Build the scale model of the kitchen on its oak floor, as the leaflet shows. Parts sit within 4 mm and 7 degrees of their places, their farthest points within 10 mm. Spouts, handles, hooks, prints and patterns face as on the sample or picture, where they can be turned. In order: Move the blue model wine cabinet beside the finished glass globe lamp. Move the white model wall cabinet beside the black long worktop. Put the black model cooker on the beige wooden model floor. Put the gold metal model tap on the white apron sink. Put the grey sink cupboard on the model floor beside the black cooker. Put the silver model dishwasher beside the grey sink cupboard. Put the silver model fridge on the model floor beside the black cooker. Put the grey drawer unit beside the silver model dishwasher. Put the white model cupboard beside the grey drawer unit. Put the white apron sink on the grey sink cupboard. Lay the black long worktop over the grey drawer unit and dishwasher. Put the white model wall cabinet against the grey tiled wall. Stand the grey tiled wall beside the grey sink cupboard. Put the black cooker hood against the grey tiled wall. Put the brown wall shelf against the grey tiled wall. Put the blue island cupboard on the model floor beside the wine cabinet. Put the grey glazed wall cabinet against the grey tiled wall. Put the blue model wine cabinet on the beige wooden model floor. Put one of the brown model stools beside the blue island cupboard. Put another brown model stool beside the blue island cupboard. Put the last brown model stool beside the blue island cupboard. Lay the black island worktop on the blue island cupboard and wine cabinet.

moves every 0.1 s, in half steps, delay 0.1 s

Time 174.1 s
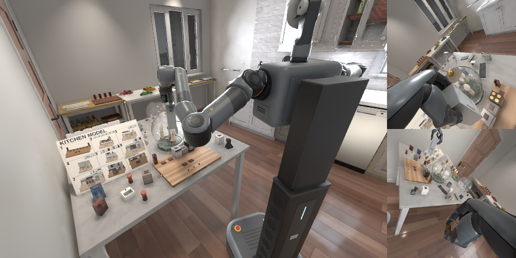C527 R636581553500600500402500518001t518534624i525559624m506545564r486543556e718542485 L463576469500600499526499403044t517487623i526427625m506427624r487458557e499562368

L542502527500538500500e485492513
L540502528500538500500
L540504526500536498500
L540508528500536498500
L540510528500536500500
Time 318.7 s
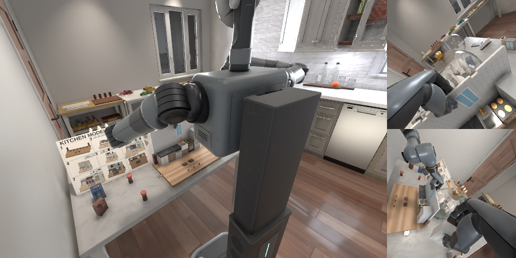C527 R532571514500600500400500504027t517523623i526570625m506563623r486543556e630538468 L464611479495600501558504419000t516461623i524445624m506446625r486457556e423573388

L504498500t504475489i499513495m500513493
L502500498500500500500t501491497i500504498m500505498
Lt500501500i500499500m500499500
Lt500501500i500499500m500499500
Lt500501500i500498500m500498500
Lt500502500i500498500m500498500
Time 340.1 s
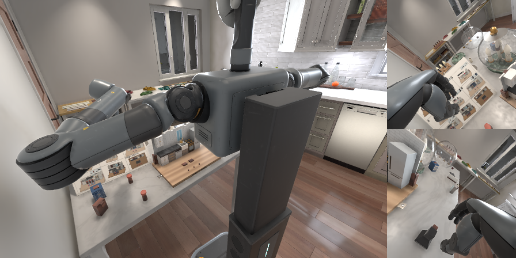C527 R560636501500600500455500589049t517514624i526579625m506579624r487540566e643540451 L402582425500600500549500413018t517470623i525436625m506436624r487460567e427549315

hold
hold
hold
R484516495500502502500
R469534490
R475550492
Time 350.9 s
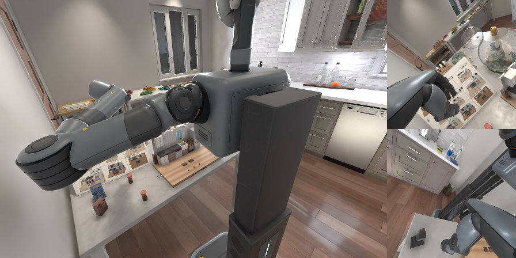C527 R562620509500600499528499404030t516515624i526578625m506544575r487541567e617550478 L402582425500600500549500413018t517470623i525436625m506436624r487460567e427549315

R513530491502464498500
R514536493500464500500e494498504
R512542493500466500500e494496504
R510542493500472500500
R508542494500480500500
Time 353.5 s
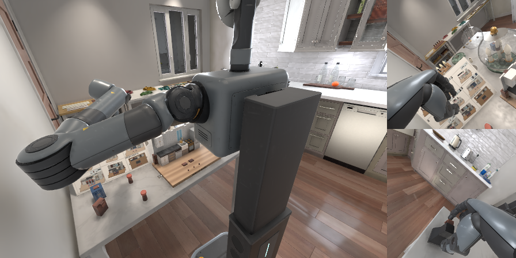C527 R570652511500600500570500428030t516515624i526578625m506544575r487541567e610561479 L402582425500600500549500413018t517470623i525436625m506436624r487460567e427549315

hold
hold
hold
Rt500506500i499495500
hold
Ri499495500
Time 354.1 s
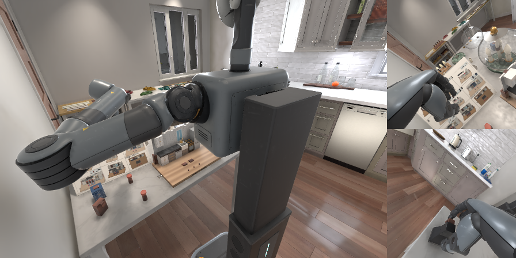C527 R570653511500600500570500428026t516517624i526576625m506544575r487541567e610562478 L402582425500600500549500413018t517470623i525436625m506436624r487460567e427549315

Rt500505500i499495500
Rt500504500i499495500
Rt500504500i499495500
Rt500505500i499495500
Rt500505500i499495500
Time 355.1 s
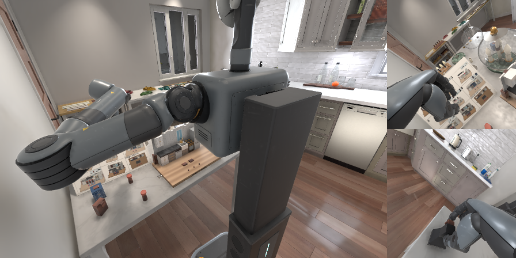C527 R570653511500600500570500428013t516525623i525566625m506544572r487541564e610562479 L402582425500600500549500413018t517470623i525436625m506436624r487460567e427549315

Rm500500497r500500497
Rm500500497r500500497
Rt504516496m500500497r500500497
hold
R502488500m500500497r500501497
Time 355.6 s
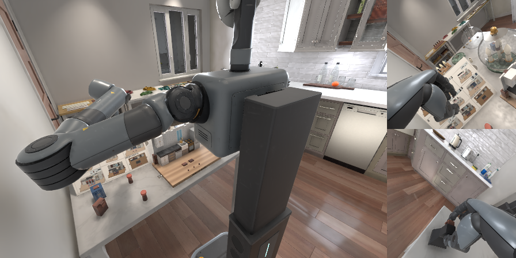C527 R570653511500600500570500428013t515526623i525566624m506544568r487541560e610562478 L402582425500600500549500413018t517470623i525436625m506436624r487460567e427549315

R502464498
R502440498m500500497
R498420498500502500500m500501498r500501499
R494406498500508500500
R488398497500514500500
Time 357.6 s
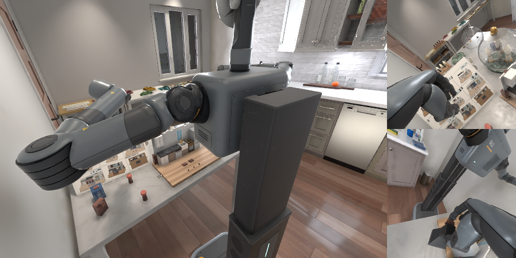C527 R545594503500600501479501402014t516526623i525566625m506545564r486543557e618535479 L402582425500600500549500413018t517470623i525436625m506436624r487460567e427549315

R467486492500538500500
R469488492500536500500
R469490490500536502500
R467492490500538502500
R467492492500538502500
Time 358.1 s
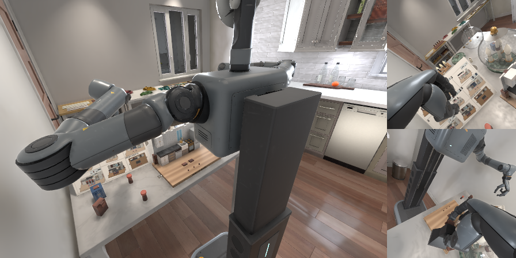C527 R536591501500600501445501416014t516526623i525566625m506545564r486543557e620533477 L402582425500600500549500413018t517470623i525436625m506436624r487460567e427549315

R467492490500536502500
R467494490500536502500
R467494492500538502500
R467496492500538502500t505516496
R467496490500536502500
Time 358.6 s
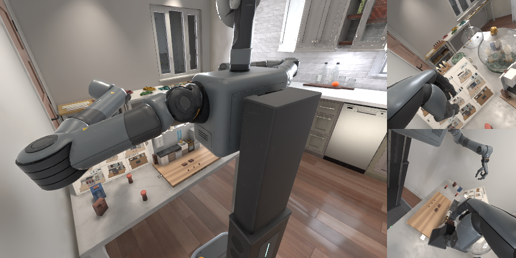C527 R528589499500600500422500438014t516526623i525566624m506545564r486543557e622531475 L402582425500600500549500413018t517470623i525436625m506436624r487460567e427549315

R467496490500536502500
R467496490500538500500
R465498490500538500500
R465500490500536502500
R467500490500536502500e500492500
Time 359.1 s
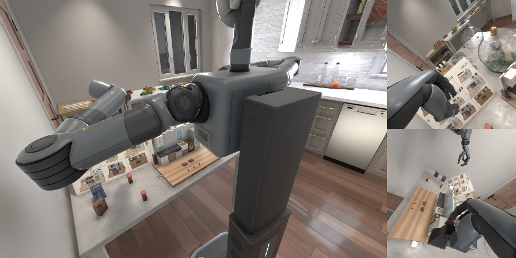C527 R518589496500600500404500473014t517525623i525566625m506545564r486543557e623530474 L402582425500600500549500413018t517470623i525436625m506436624r487460567e427549315

R467500490500538502500
R467500490500538502500
R467502490498538502500
R465502490500538502500
R465504490500538502500
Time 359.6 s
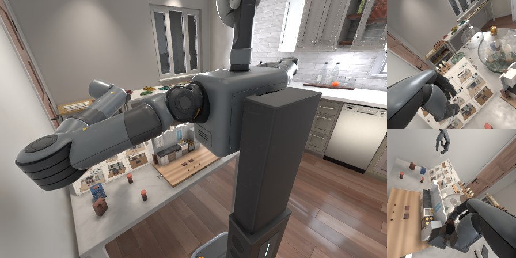C527 R509589493500600500400500508014t517525623i525566625m506545564r486543557e621530476 L402582425500600500549500413018t517470623i525436625m506436624r487460567e427549315

R467504492500538500500
R467504492500538500500
R465504490500538502500
R467506490500538502500
R467508490500538502500
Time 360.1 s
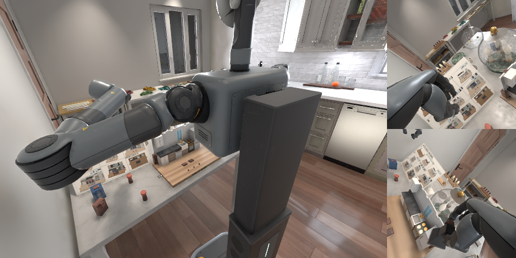C527 R500590491499600500409499542014t517525623i525566625m506545564r486543557e614538481 L402582425500600500549500413018t517470623i525436625m506436624r487460567e427549315

R467510492500538500500
R467512492500538500500t502516496
R465514490500538502500e443526520
R465516490500536502500e439526516
R465518490500536500500
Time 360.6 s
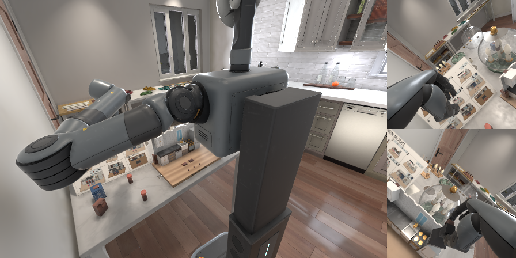C527 R490594488499600500430499572014t516525623i525566624m506545564r486543557e600548486 L402582425500600500549500413018t517470623i525436625m506436624r487460567e427549315

R467524492498538500500
R469534492498536500500
R473546492500530500500
R482550493502520500500
R492544499500510500500
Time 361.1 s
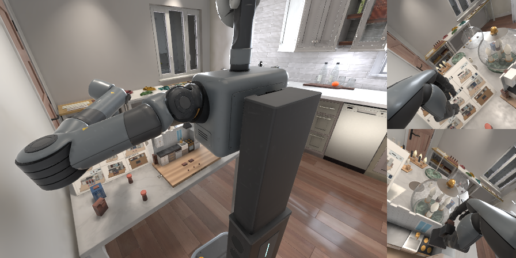C527 R482603486499600500456500590014t516525623i525566624m506545564r486543557e583558488 L402582425500600500549500413018t517470623i525436625m506436624r487460567e427548315

R498530500
R502516500
R502506500
hold
hold
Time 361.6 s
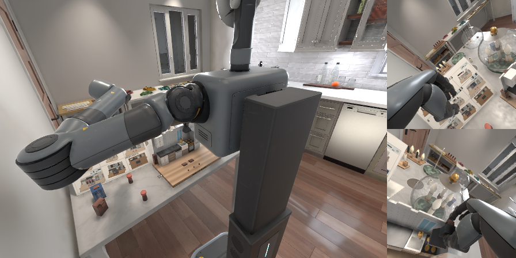C527 R482609486499600500459500591014t516525623i525566624m506545564r486543557e581562487 L402582425500600500549500413018t517470623i525436625m506436624r487460567e427549315

hold
R497498518496498500500t504520495i498481494e504488504
R496500534490498501500t504521494i498480493
R498500532490500501500
R499502522492500499500t505521494
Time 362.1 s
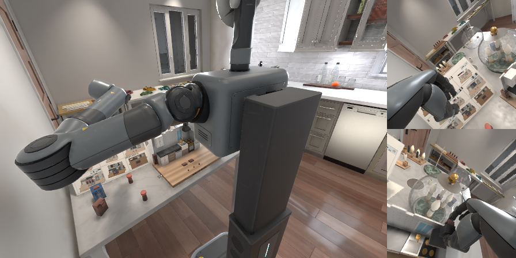C527 R481609490499600495458504591013t516526623i525566625m506545564r486543557e582560487 L402582425500600500549500413018t517470623i525436625m506436624r487460567e427548315

R497506512
R496512506
R498518502504500498500
R498520502506500498500
R498520504506500498500
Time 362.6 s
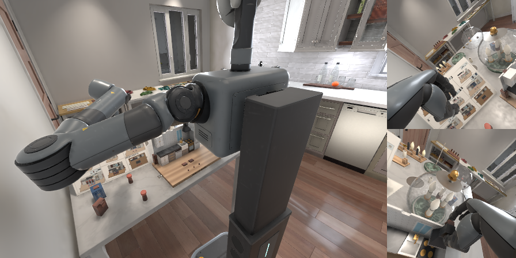C527 R481612492501600494458506590014t516525623i525566625m506545564r486543557e582560487 L402582425500600500549500413018t517470623i525436625m506436624r487460567e427548315

R498520504504500500500
R498514502
hold
hold
hold
R496506504t506527492i498479492
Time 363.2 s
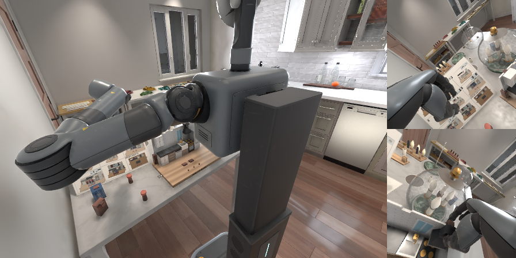C527 R481615492501600496458504590014t516524623i525565624m506545564r486543557e581562486 L402582425500600500549500413018t517470623i525436625m506436624r487460567e427548315

R496510504t507535487i498471487
R498516504t507536486i498471486
R500520502
R502520500502502502500
R504516496504500502500i498470486
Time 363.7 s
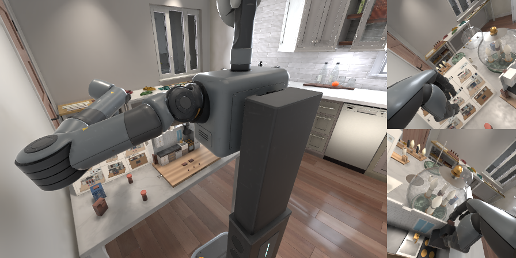C527 R481617492501600496458504590013t515525623i525564624m506545564r486543557e581563486 L402582425500600500549500413018t517470623i525436625m506436624r487460567e427548315

hold
R502508498500500500500
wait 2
Lt500501501i500498501m500501500
Lt499510502i501488502m500507496
Lt499525502i502474502m500518478
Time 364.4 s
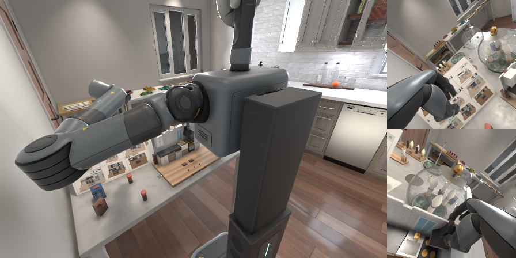C527 R481618492500600498458502591013t515526623i525565625m506545564r486543557e582564486 L402582425500600500549500413019t517471623i525435625m506436624r487460567e427548315

Lt500535499i503466499m500519462
Lt501532497i503473497m500511460
Li502485496m500502478
Lm500501491
Lm500500496
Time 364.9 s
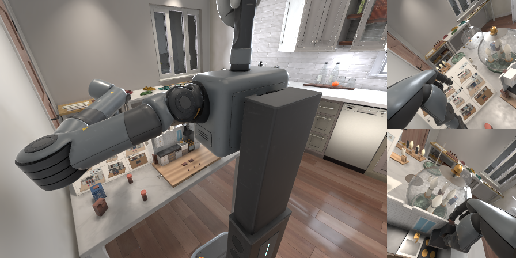C527 R481618491500600498458502591013t515526623i525565625m506545564r486543557e582564485 L402582425500600500549500413067t517510623i529397624m506457579r487460567e427548315

hold
Rt505518495i499483494 Lt500496501i500503500
Rt501500500i500499500 Lt500490502i499509500
Rt500499500i500501500 Lt500487501i499509499
Rt500499500i500501500 Lt499486500i499507498
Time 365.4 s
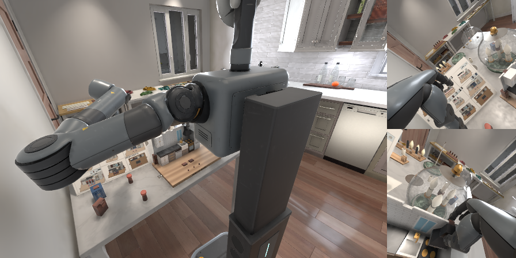C527 R481618491500600498458502591014t515525623i525566625m506545564r486543557e582564485 L402582425500600500549500413061t517508623i528404626m506456576r487460567e427548315

Rt500499500i500501500 Lt499489500i499507499
Rt500498500i500502500 Lt500490500
Rt501491500i501508500m500499504r500499504 Li499506500
Rt502492500i501509500m500499507r500498506 Lt500499500i500501500
Rt501495500i500505500m500499507r500498507 Lt500492500i499509500m500500498r500500499
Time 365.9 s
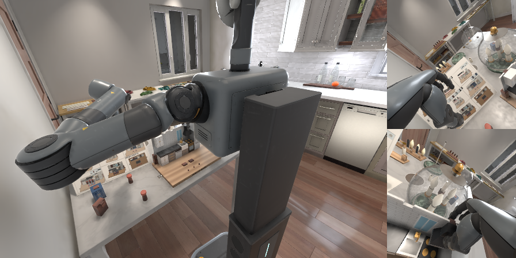C527 R481619491500600498458502591020t515521623i526571625m506545565r487542557e582564485 L402582425500600500549500413038t517490624i527415625m506456576r487460567e427548315

Rt501499500m500500506r500499505 Lt500501500i500503500m500500499r500499500
Ri500499500m500500504r500500504 Lt500495500i499508500r500500499
Rm500500503 Lt500502500i500498500r500500501
R500486500t500501500e498488506 L500502496500504500500
R500462500 L501506490500512500500
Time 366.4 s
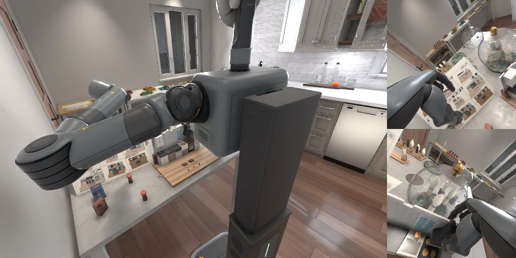C527 R481619491500600498458502591027t517516623i526576625m506544574r487540566e582564485 L402582425500600500549500413030t517487624i526423625m506457574r487460566e427548315

R506442502502500502500 L499510484498518502500
R518432503 L495514480496524502500
R543442507500498500500 L493518478496530500500
R571468516500496500500e574468495 L493522478496534500500
R589492520500496500500e593466486 L493522478494536500500
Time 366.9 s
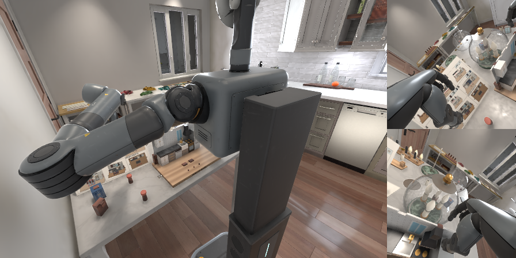C527 R485605492499600499457501590026t517517623i526576625m506544575r487540566e587558487 L401585421499600498532498405034t517489624i527419625m506457574r487460567e430552312

R596506522500496498500 L493522478494536500500
R594516522500496498500 L493522478494534500500
R590524522502496500500 L491522477494534498500
R589528520 L491524477494536498500
R587534519500496498500 L491524477496536498500
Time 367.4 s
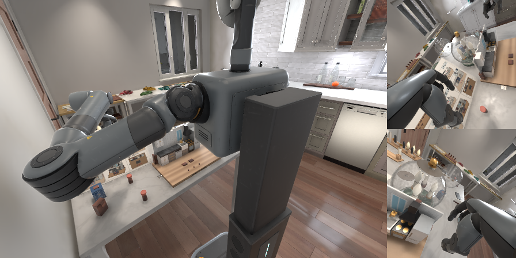C527 R508606498499600499454500589026t517517623i526576625m506544575r487540566e614549480 L399591415498600494502494400034t517489624i527419625m506457574r487460567e430553312

R585542519500496498500e563456456 L491524477494534498500e494494504
R579552519500498500500 L491524479494534498500
R567560518500498500500 L491524479494536498500
R551564513500498500500 L491524479494536498500
R531560508 L491526477494534496500
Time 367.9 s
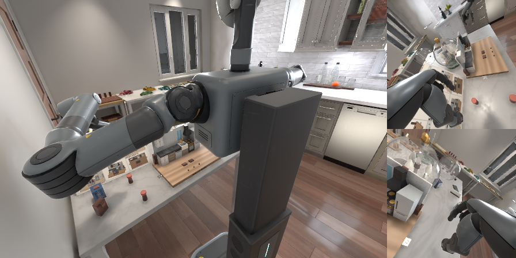C527 R533620504500600500452500587026t517517623i526576625m506544575r487540566e630540469 L397598408498599490465490407034t517489624i527419625m506457574r487460567e428553314

R514550503 L491526477494534496500
R504532502 L491526477494536496500
R502514500 L491526477492534497500
L491526479492534497500
L493526478494534496500
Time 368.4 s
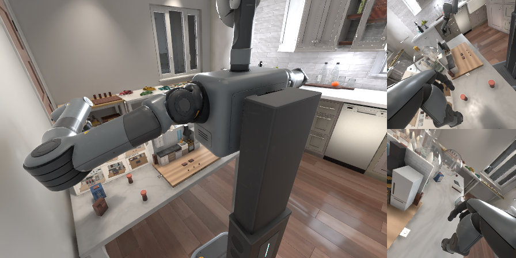C527 R537631505499600500451500587026t517517623i526576625m506544575r487540566e631545467 L394605401497599485436486425034t517489624i527419625m506457574r487460567e425552319

L493528476494534496500e485494521
L493530476494534494500
L491530477494534494500
L491532479494534494500
L491534479494534494500
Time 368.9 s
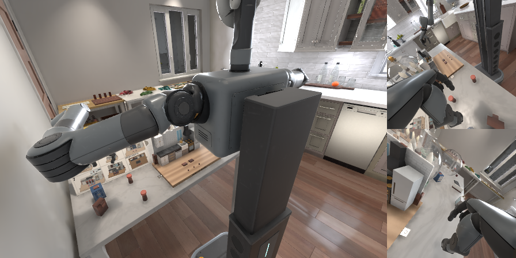C527 R537631505499600500451500587026t517517623i526576625m506544575r487540566e631545467 L392612396496598481416487448034t517489624i527419625m506457574r487460567e421552325

L493534476494536494500
L493538476494534494500
L493542476492534495500
L493548478492534495500e492514529
L493554480494532494500e490506529
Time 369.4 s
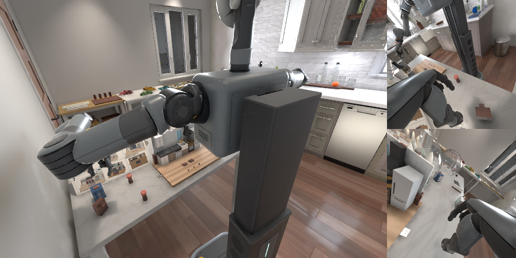C527 R537631505499600500451500587026t517517623i526576625m506544575r487540566e631545467 L390624388495597476402491483034t517489624i527419625m506457574r487460567e419557331

L495556482496526494500e494514524
L497552486496518496500
L499540492498510498500
L500524498
L500512498
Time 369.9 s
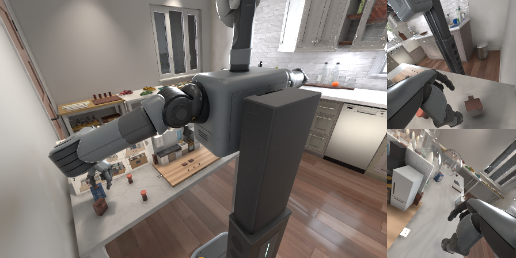C527 R537631505500600500451500587026t517517623i526576625m506544575r487540566e631545467 L388637384495596473400496504034t517489624i527419625m506457574r487460567e418562337

L500506500
L500504500
hold
hold
hold
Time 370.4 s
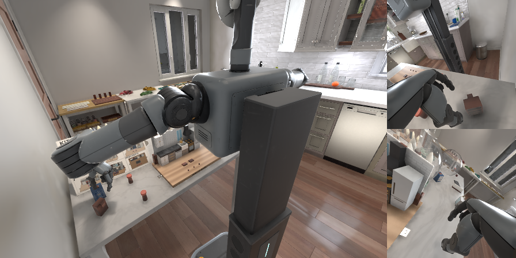C527 R537631505500600500451500587026t517517623i526576625m506544575r487540566e631545467 L388639384494596473400495504034t517489624i527419625m506457574r487460567e418563338

L499510478498506500500
L497522460498512500500
L497540460498510500500
L496552472
L495548484
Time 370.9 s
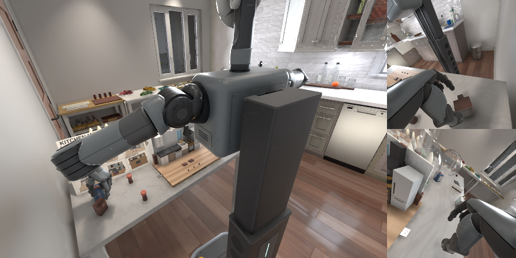C527 R537631505499600500451500587026t517517623i526576625m506544575r487540566e631545467 L388646377493596473401496510034t517489624i527419625m506457574r487460567e419563336

L496534492
L498520496
L500508496
L502502498
hold
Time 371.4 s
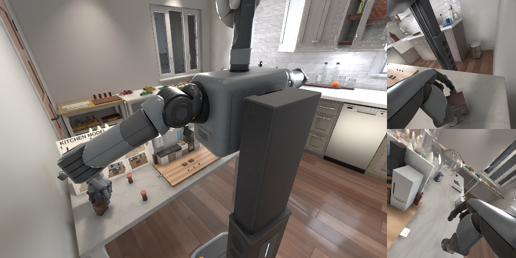C527 R537631505499600500451500587026t517517623i526576625m506544575r487540566e631545467 L387653375493596473401496511034t517489624i527419625m506457574r487460567e420567338

L500500500
hold
Lt500497500i500503500
Lt500495500i500505500
hold
Lt500496500i500505500
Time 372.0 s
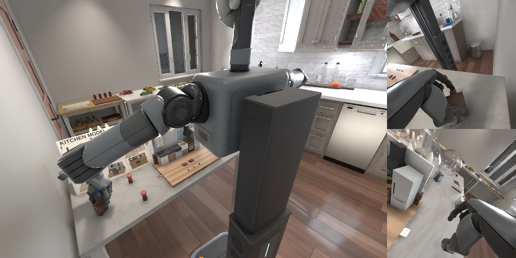C527 R537631505500600500451500587026t517517623i526576625m506544575r487540566e631545467 L387653375493596473401496511031t517486624i526422625m506457574r487460567e420567338

Lt500496500i500505500
Li500505500
Lt500496500i500505500
Lt500496500i500505500
Lt500495500i500505500
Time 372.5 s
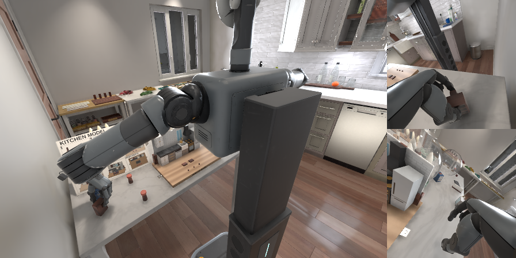C527 R537631505499600500451500587026t517517623i526576625m506544575r487540566e631545467 L387653375493596473401496511022t517481624i526429625m506457574r487460567e420567338

Lt500496499i500504499r500500499
Lt501489498i499510497m500500498r500500497
Lt502483496i499516495m500500497
Lt502482496i498517495m500500497r500500497
Lt503481496i499518495m500500497r500500497
